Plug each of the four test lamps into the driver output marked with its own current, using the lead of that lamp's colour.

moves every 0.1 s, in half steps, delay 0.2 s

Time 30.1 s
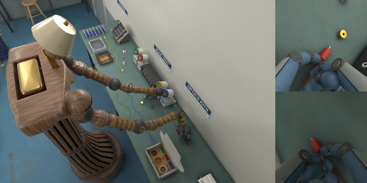C553 R601914426530580448460560569000t500519649i511500675m500477610r490500674e493822416 L516914553464580549452440564000t500481651i513499676m500523610r492497674e442823516

hold
R496492501 L492496500
R495484503 L492488500
R490470506500498500500 L490474499t500495495r512500491
R481458510500496500500 L487458501500504498500i488501493
R467448516502492500500 L478448507499510498500t500495496r512501492
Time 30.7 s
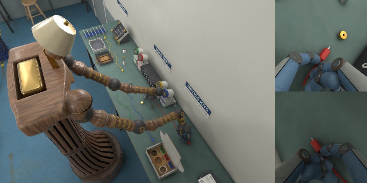C553 R601912427530580448460560569000t500519650i511500675m500476610r490500674e491824414 L516913553464580549452440564000t500481650i513497676m500524610r493495674e440826516

R455440522501486502500 L472442513498516500500t500495496
R444436527500482502500 L466438520498520500500i488500493
R436436531500480502500 L461436523500522500500t500494492
R431434534500480502500 L458432527500524500500
R430430534500478500500 L458430527500528502500
